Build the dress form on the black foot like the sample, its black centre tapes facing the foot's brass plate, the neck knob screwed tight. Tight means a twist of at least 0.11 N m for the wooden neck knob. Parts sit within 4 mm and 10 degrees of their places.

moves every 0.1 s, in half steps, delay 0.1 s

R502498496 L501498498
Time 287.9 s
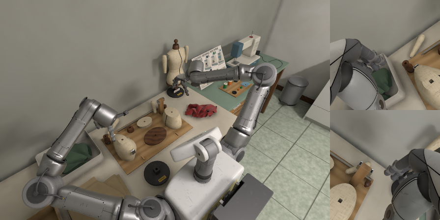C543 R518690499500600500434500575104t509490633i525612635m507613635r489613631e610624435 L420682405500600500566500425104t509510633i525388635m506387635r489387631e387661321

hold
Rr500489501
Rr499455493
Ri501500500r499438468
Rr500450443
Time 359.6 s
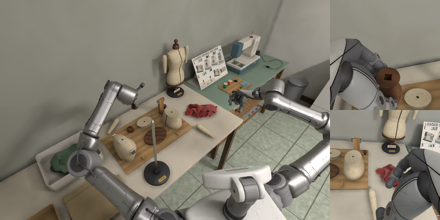C543 R586677439459590486470501595023t515524622i517578623m507547580r489543571e684664376 L448674451527590534577501436033t514474635i525424636m506426636r489456571e413663348

B494498515
B487497531
B481495548
B476493560
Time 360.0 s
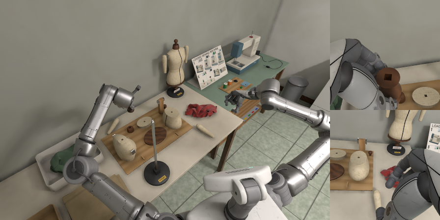C543 R579678439460590484464501593023t515524622i517578623m507547580r489543571e682664379 L440675443524590535581501441033t514474635i525424636m506426636r489456571e413663340

B473492568
B471492572
B472492572
B474492567
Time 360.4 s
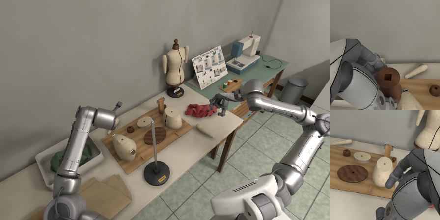C543 R557677431464590476447501585023t515524622i517578623m507547580r489543571e670664392 L420674407517590539591501458033t514474635i525424636m506426636r489456571e412663304

B478493557
B483495543
B490497527
hold
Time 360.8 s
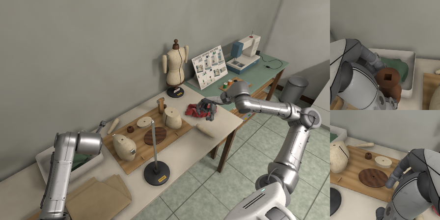C543 R541677422468590471434501575023t515524622i517578623m507547580r489543571e656665404 L409674378511590542596501472033t514474635i525424636m506426636r489456571e419664270

hold
hold
hold
R504496493502500501500
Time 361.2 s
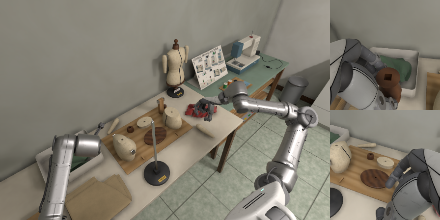C543 R540678423468590471434501575023t515524622i517578623m507547580r489543571e656665404 L409675378511590541596501473033t514474635i525424636m506426636r489456571e419664270

R503496495
hold
hold
hold
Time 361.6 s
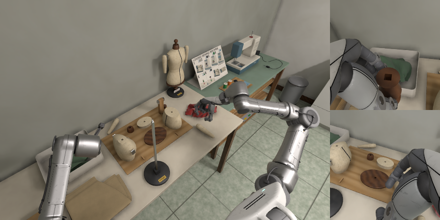C543 R540677422468590472434501575023t515524622i517578623m507547580r489543571e656664403 L409674378511590542596501473033t514474635i525424636m506426636r489456571e419663269

hold
L522480501500502500500
L543462505500504500500
L565442511500506500500
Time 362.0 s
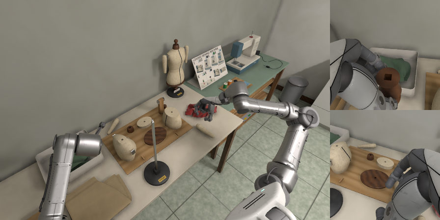C543 R540677422468590472434501575023t515524622i517578623m507547580r489543571e656664403 L411672378511590541596501472033t514474635i525424636m506426636r489456571e419663270

L576434515500506500500
L583428516499508502500
L583428516499508502500
L583426516500508500500
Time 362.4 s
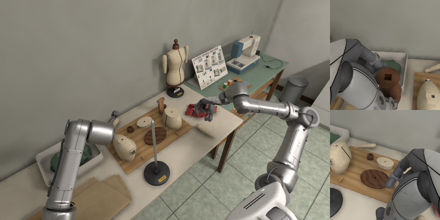C543 R540677422468590471434501575023t515524622i517578623m507547580r489543571e656664403 L427659381513591540595502467033t514474635i525424636m506426636r489456571e423655277

L583428516500508500500
L584428514500508500500
L584428514500508500500
L584430514500506500500
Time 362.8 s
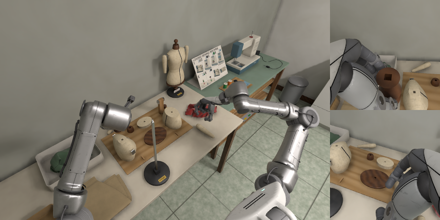C543 R540677422468590471434501575023t515524622i517578623m507547580r489543571e656664403 L444644385515591539593501462033t514474635i525424636m506426636r489456571e430645285

L587436516500506500500
L592454516500506500500
L596474516e547462535
L590494515e539470528
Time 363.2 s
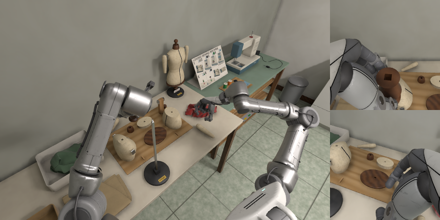C543 R541677422468590471434501575023t515524622i517578623m507547580r489543571e656664403 L463633389516591538591501458033t514474635i525424636m506426636r489456571e440635294

L577506513e532482529
L559510509
L543508505
L524502502
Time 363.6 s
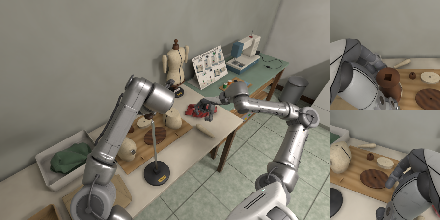C543 R541677422468590471434501575023t515524622i517578623m507547580r489543571e656664404 L477634392516591538591502459033t514474635i525424636m506426636r489456571e447630300

hold
L500498496
hold
hold
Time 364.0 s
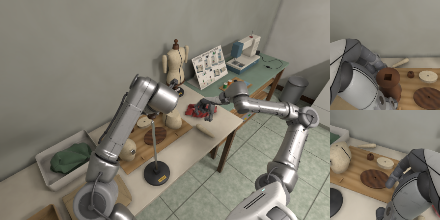C543 R540677422468590471434501575023t515524622i517578623m507547580r489543571e656664404 L480635393516591538591501458033t514474635i525424636m506426636r489456571e448630301

hold
L498508495501506494500
L497518494500508488500
L494524494499508490500
L496522495
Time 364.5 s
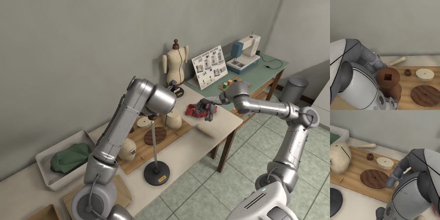C543 R541677422468590471434501575023t515524622i517578623m507547580r489543571e656664404 L479637392521590538590498456033t514474635i525424636m506426636r489456571e446632301

L500522496499502497500
L503522495
L500524496
L497526496
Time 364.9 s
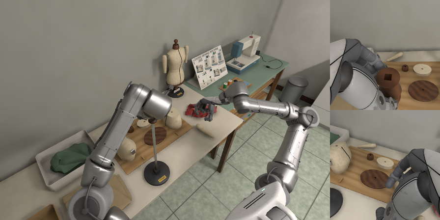C543 R541677423468590471434501575023t515524622i517578623m507547580r489543571e656664403 L479642392524590537589495454033t514474635i525424636m506426636r489456571e443636300

L497534496
L498544495
L498562495
L498578495
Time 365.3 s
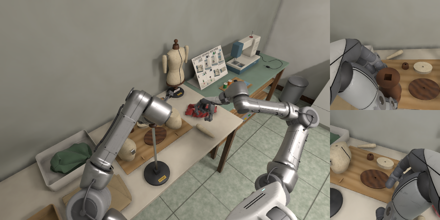C543 R540677422468590471434501575023t515524622i517578623m507547580r489543571e656664404 L479649392524590537589495454033t514474635i525424636m506426636r489456571e440639300

L498588495
L497590494501500498500
L497590494
L497590494
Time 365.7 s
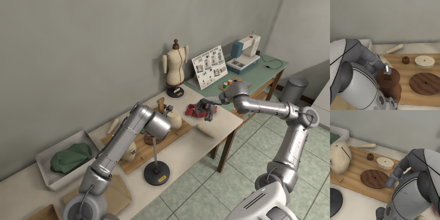C543 R540677423468590471434501575023t515524622i517578623m507547580r489543571e656664404 L479667392524590537589495454033t514474635i525424636m506426636r489456571e435648299

L498592495
L498592495
L498590495
L496590495
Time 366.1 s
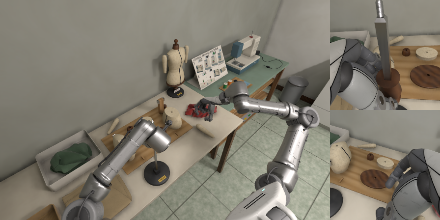C543 R540677422468590471434501575023t515524622i517578623m507547580r489543571e656664403 L478686391525589537589495454033t514474635i525424636m506426636r489456571e431658298

L497590496
L498592495501500498500
L498590495e487562499
L497590494
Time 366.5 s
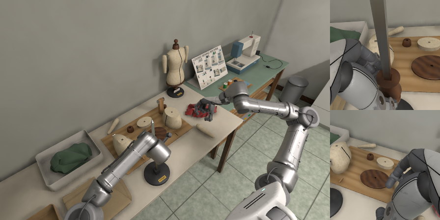C543 R540677422468590471434501575023t515524622i517578623m507547580r489543571e656664403 L478705391525589538589495454033t514474635i525424636m506426636r489456571e428668298

L497590496
L498590495
L498588495
L498582495
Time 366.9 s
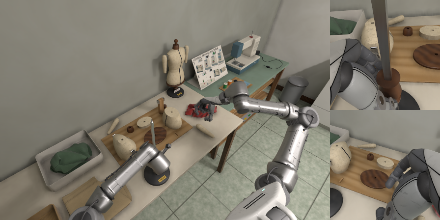C543 R540677422468590471434501575023t515524622i517578623m507547580r489543571e656664403 L477724391525589538589494454033t514474635i525424636m506426636r489456571e426680298

L497568496
L497552496
L500536496
L500524496
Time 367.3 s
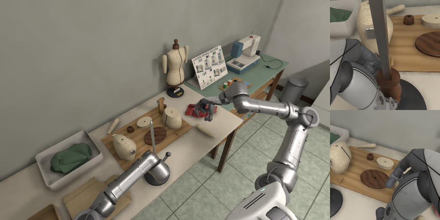C543 R540677423468590471434501575023t515524622i517578623m507547580r489543571e656664403 L477739390525589538588494454033t514474635i525424636m506426636r489456571e425688298

L499516497503500499500
L499514497
L499510497
hold
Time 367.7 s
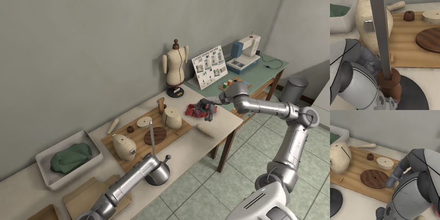C543 R541677422468590471434501575023t515524622i517578623m507547580r489543571e656664403 L477744390526589538588494454033t514474635i525424636m506426636r489456571e425691298

hold
hold
hold
hold
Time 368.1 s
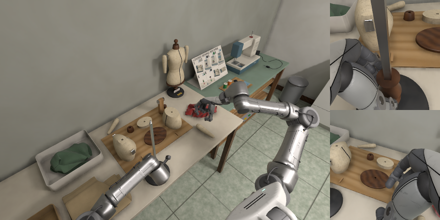C543 R541677422468590471434501575023t515524622i517578623m507547580r489543571e656664404 L477744390526589539588494454033t514474635i525424636m506426636r489456571e425692298

Rt500499501i500503501m500500501
Rt497487508i500519503m499505513r500500506
Rt494469510i503542499m498531536r498512531
Rt492453500i504546493m498567536r496552549
Rt494452484i507539487m501583515r498588531
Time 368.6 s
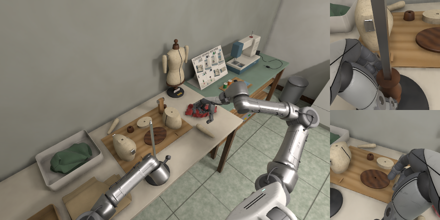C543 R541677422468590471434501575071t511501633i518611625m505565610r488548595e656665404 L477744390526589539588494454033t514474635i525424636m506426636r489456571e425692298

Ri506524488m502561495r500582502
Rr503545487
Rm500510495r502516491
Rt500497496i500501500r501506496
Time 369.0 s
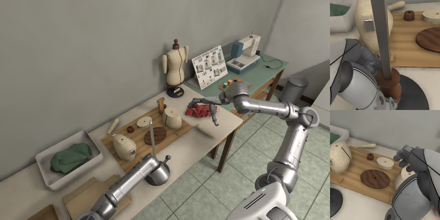C543 R541677422468590471434501575104t506462617i525642612m507640613r488639611e656665404 L477744390526589539588494454033t514474635i525424636m506426636r489456571e425692298

hold
R492508502t500501501i500496504m500497504r500497504 Lt500497499i499504499m500503499
R475524512504500497500t501505503i500493507m500493507r500492508 Lt500499500i500501500m500501500
R458542523505498496500t501508507i500490509m500490509r500489510 L496492491t500501500i500499500m500499500
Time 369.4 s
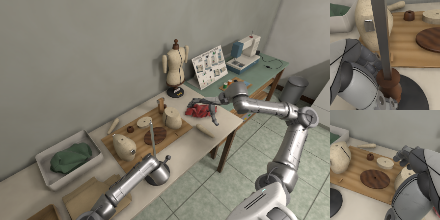C543 R540678423468590472434500575104t506461615i525640614m506641615r488641611e656665404 L477744390526589539588494454034t514475635i525424636m506426636r489456571e425692298

R442556530505498496500t501509509i500494505m500494505r500494505 L489474478
R435564535506498494500t500503504i500494505m500495505r500495504 L482454467i500499500m500498500
R433566534507498495500t500503502m500496503 L476440460t500502500i500498500m500497500
R435568535507498495500t500505503i500497502m500498501 L474436456t499504499i500495499m500495499
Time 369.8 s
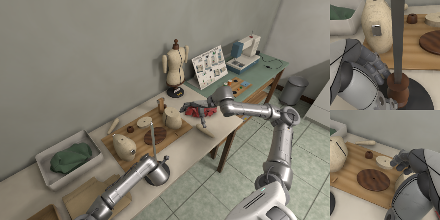C543 R528690431472593474433501574104t506469623i525631622m506632623r488632619e645674414 L474738386526589539589495454036t514476635i525423636m506424636r489456571e423688294

R434568537507498495500t500501501m500499501 L473434453500502500500t499506498i500493499m500493499
R434568537507498495500t499502500i500497501m500499500 L469434449500504500500t499507499i500491500m501491500
R432568536507498495500t499507503i500494503m500496502 L464434446499506502500t499508499i500490500m501490500
R431568538508498493500t500498499i500501500m501500500 L458434440499508502500t499506500i500494500m500494500
